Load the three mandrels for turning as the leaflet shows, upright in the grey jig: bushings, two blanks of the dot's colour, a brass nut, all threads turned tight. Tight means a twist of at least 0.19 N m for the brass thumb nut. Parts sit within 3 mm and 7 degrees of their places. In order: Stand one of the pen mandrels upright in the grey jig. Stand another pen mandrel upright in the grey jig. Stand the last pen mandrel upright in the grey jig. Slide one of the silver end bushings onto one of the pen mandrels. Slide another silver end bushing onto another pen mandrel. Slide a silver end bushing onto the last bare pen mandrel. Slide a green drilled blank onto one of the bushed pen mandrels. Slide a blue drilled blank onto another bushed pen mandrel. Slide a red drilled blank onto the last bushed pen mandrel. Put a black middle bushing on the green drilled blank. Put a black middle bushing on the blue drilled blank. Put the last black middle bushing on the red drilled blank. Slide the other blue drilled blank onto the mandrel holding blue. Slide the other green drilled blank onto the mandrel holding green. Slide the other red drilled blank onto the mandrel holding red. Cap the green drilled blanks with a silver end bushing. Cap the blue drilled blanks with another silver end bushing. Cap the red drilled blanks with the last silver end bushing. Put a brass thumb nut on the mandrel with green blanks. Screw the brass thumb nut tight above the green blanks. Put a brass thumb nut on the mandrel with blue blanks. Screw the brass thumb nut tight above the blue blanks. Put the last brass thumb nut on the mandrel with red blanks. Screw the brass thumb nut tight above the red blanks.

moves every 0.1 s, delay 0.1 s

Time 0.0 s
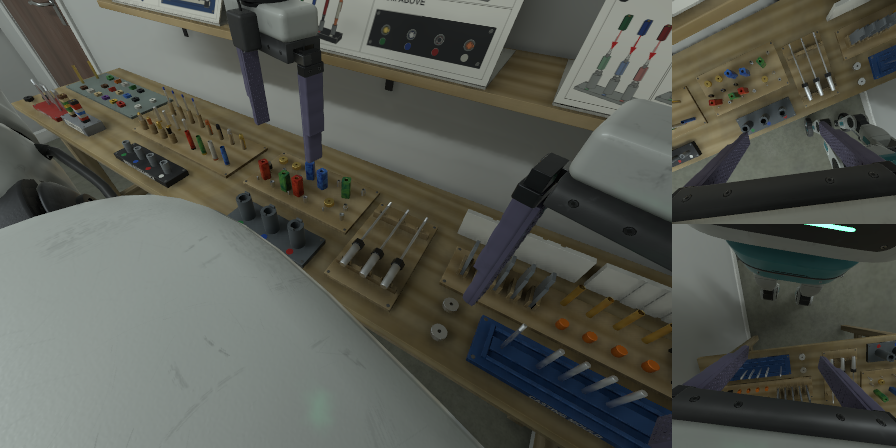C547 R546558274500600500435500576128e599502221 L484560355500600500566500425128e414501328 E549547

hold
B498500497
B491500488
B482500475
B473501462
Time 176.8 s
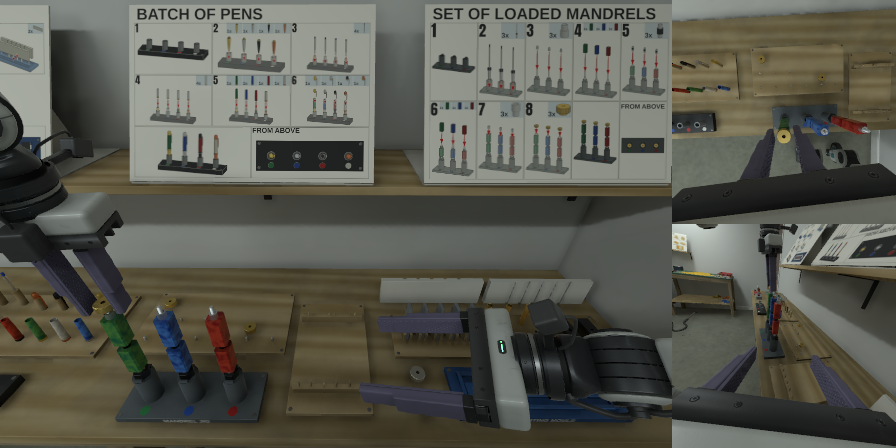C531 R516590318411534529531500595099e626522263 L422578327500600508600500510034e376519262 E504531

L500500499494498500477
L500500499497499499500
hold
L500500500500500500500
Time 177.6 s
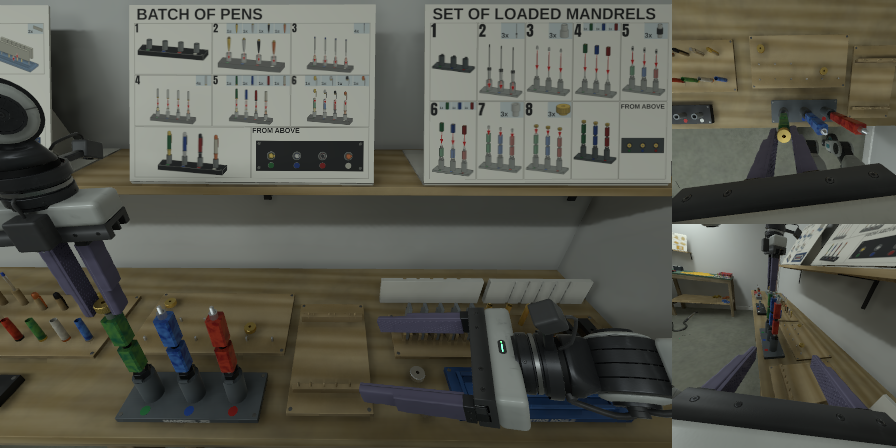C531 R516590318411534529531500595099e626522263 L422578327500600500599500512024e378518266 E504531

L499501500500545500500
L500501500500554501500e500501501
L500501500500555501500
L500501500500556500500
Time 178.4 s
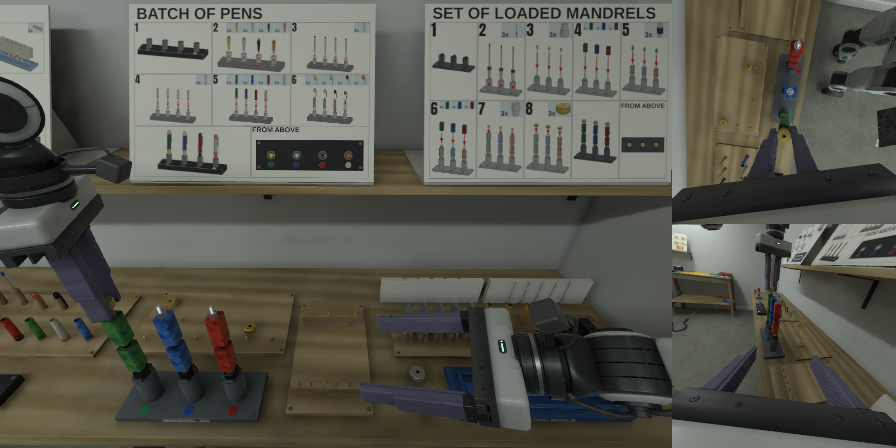C531 R516589318411534529531500595099e625522263 L422578327500600500518500402024e378520267 E504531

L500501501500556500500
L500501500501556500500e499501499
L500501500501556500500
L500501500500556500500
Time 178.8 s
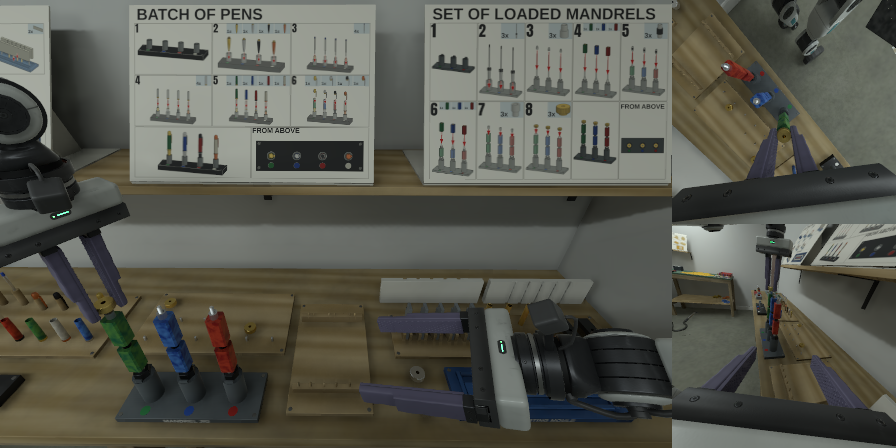C531 R516590318411534529531500595099e625522263 L422578327500600500447499415024e378521267 E504531

L500501501500556499500e499502499
L500501500500556499500
L500501500500556500500
L500501500500556500500
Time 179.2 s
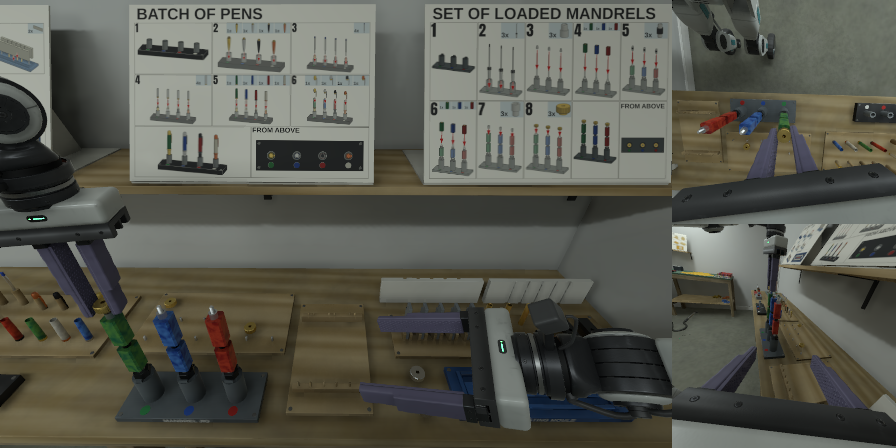C531 R516589318411534529531500595099e626522263 L422578327499600500400499494024e378522268 E504531

L500501500500552499500e499501499
L500501500500532499500
L500501500500511500500
L500501500500502500500
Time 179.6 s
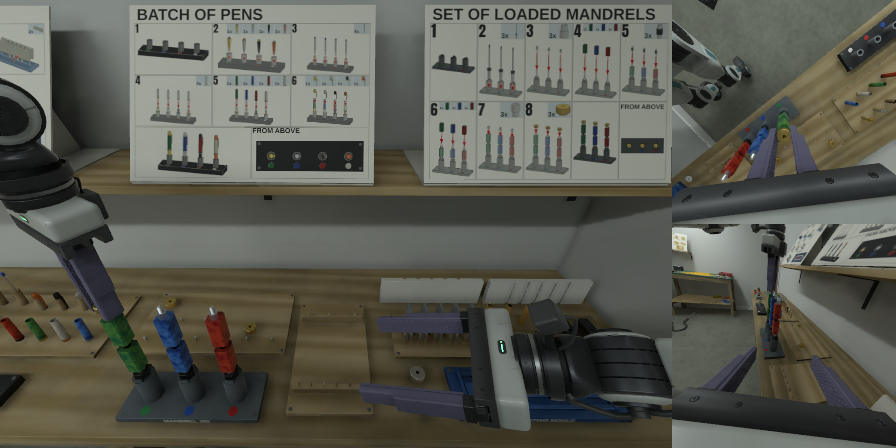C531 R516590318411534529531500595099e626522263 L422578327500600500414499551024e377523268 E504531

hold
L500501500500500499510
L500501500500500499509
hold
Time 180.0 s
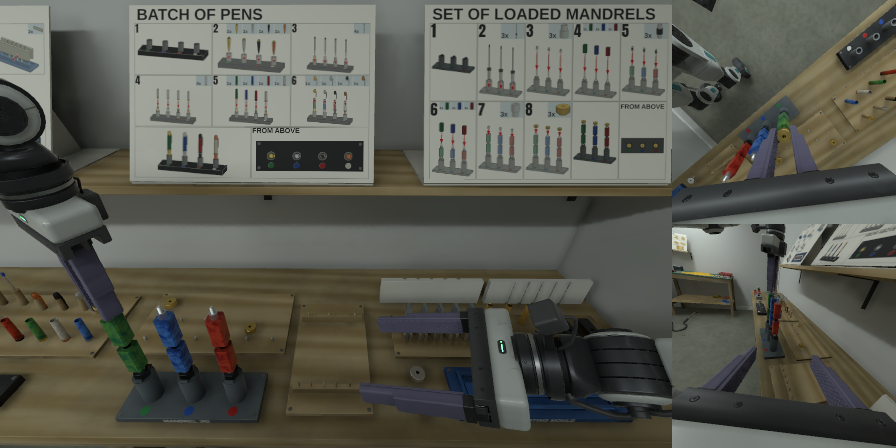C531 R516590318411534529531500595099e626522263 L422578327500600500415500552024e377523268 E504531

hold
L500500500500495500500
L500499500500476500500
L500499500500455500500
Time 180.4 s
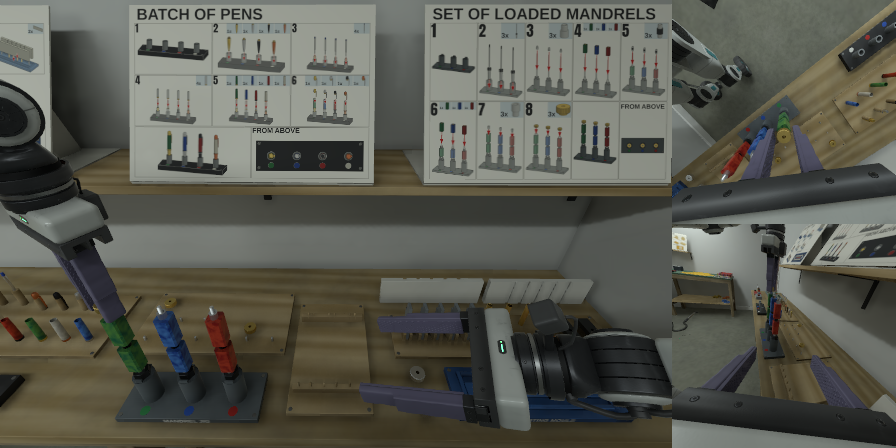C531 R516590318411534529531500595099e626522263 L422578327500600500411500546033e377523267 E504531

L500499500500445500500e501496500
L500500500500443500500
L500500500500443500500
L500500500500444500500e501495499
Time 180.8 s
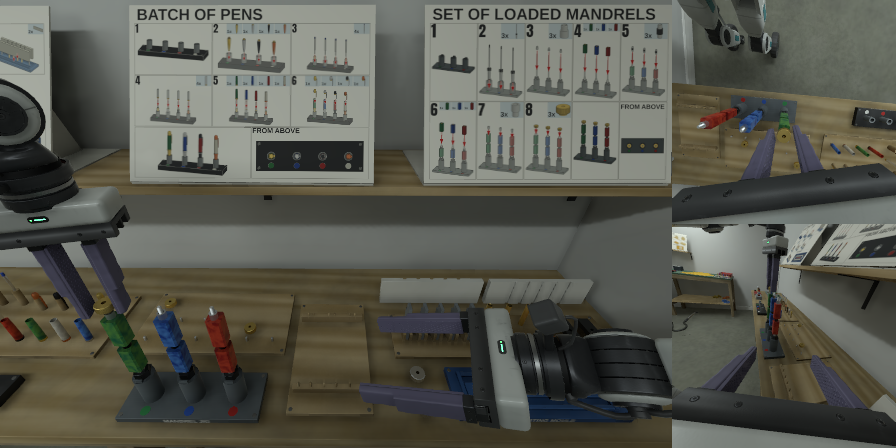C531 R516590318411534529531500595099e625522263 L422578327500600500406500467033e377522267 E504531

L500500500500444500500
L501500500500443500500
L500500500500443500500
L500500500500444500500e501496500
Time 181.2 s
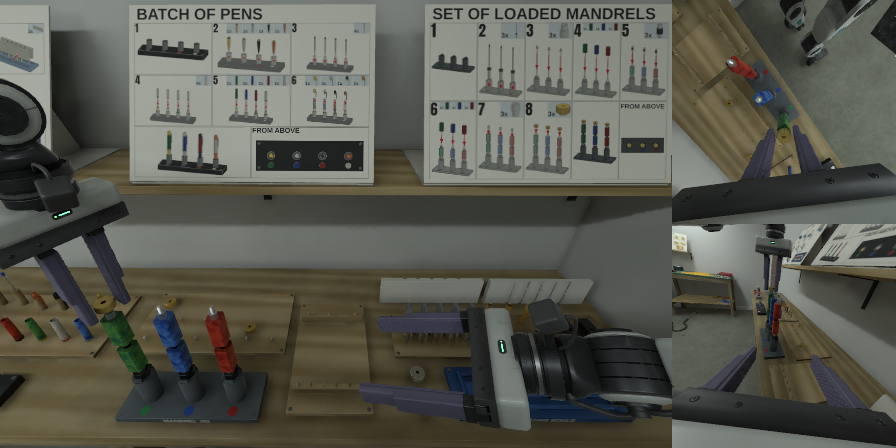C531 R516590318411534529531500595099e626522263 L422578327500600500463500407033e378521267 E504531

L500500500500444500500
L500500500500444500500
L500500500500443500500e501496499
L500500500500443500500
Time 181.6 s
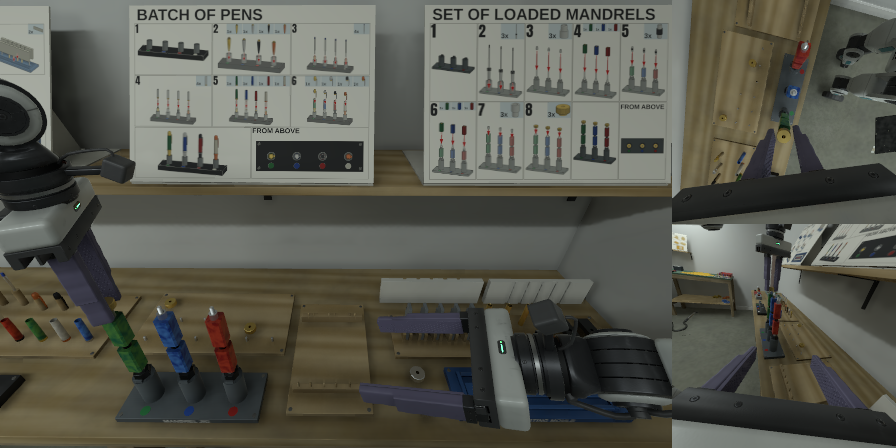C531 R516590318411534529531500595099e625522263 L422578327500600500536500407033e378520267 E504531

L500499500500444500500
L500500500500444500500e500497499
L500501500500443500500
L500500500500443500500e501495499
